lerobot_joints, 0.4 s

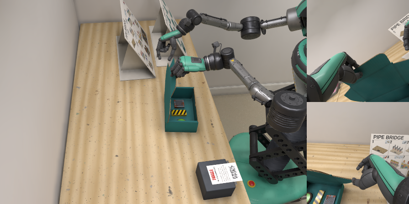R joints 62 11 -37 69 42 -65 42, 670 9 196, -1 53 -85, 100 1 0, 17, tips 15 24 124, 15 69 125, 6 44 74, -10 40 66, -22 39 60. L joints 103 53 -104 117 18 -74 94, 598 187 252, 54 12 -83, -81 -18 -55, 0, tips 16 -38 124, 20 -51 126, 6 -43 70, -10 -40 62, -21 -40 56. Torso joints 270. Base. Camera 499 1038 1001, 14 -67 -73, -97 -23 2
{"right_j1.pos": 62.3, "right_j2.pos": 10.6, "right_j3.pos": -37.0, "right_j4.pos": 69.5, "right_j5.pos": 42.4, "right_j6.pos": -65.1, "right_j7.pos": 42.0, "right_grip.pos": 18, "right_thumb_x.pos": 15.0, "right_thumb_y.pos": 24.4, "right_thumb_z.pos": 124.5, "right_index_x.pos": 14.9, "right_index_y.pos": 69.2, "right_index_z.pos": 125.5, "right_middle_x.pos": 6.3, "right_middle_y.pos": 43.6, "right_middle_z.pos": 74.2, "right_ring_x.pos": -10.0, "right_ring_y.pos": 40.3, "right_ring_z.pos": 66.1, "right_little_x.pos": -21.7, "right_little_y.pos": 39.4, "right_little_z.pos": 59.8, "left_j1.pos": 102.5, "left_j2.pos": 53.0, "left_j3.pos": -103.5, "left_j4.pos": 117.3, "left_j5.pos": 17.8, "left_j6.pos": -74.1, "left_j7.pos": 94.5, "left_grip.pos": 0, "left_thumb_x.pos": 15.9, "left_thumb_y.pos": -37.9, "left_thumb_z.pos": 124.2, "left_index_x.pos": 19.6, "left_index_y.pos": -51.0, "left_index_z.pos": 125.6, "left_middle_x.pos": 6.4, "left_middle_y.pos": -43.5, "left_middle_z.pos": 69.7, "left_ring_x.pos": -9.9, "left_ring_y.pos": -40.1, "left_ring_z.pos": 62.1, "left_little_x.pos": -20.9, "left_little_y.pos": -39.6, "left_little_z.pos": 56.3, "t1.pos": 270.2, "forward.pos": 0.0, "left.pos": 0.0, "turn_left.pos": 0.0}

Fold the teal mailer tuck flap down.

{"right_j1.pos": 62.5, "right_j2.pos": 10.4, "right_j3.pos": -37.0, "right_j4.pos": 68.7, "right_j5.pos": 42.4, "right_j6.pos": -64.9, "right_j7.pos": 41.7, "right_grip.pos": 18, "right_thumb_x.pos": 15.2, "right_thumb_y.pos": 24.5, "right_thumb_z.pos": 124.5, "right_index_x.pos": 15.5, "right_index_y.pos": 69.6, "right_index_z.pos": 125.6, "right_middle_x.pos": 6.3, "right_middle_y.pos": 43.6, "right_middle_z.pos": 74.2, "right_ring_x.pos": -10.3, "right_ring_y.pos": 40.3, "right_ring_z.pos": 66.4, "right_little_x.pos": -21.3, "right_little_y.pos": 39.2, "right_little_z.pos": 60.1, "left_j1.pos": 93.6, "left_j2.pos": 52.3, "left_j3.pos": -109.7, "left_j4.pos": 120.8, "left_j5.pos": -12.7, "left_j6.pos": -82.4, "left_j7.pos": 107.9, "left_grip.pos": 0, "left_thumb_x.pos": 16.8, "left_thumb_y.pos": -50.7, "left_thumb_z.pos": 119.9, "left_index_x.pos": 19.5, "left_index_y.pos": -36.9, "left_index_z.pos": 119.7, "left_middle_x.pos": 6.4, "left_middle_y.pos": -43.5, "left_middle_z.pos": 65.8, "left_ring_x.pos": -9.9, "left_ring_y.pos": -41.0, "left_ring_z.pos": 57.6, "left_little_x.pos": -20.8, "left_little_y.pos": -39.7, "left_little_z.pos": 52.9, "t1.pos": 269.8, "forward.pos": 0.0, "left.pos": -0.1, "turn_left.pos": 0.0}
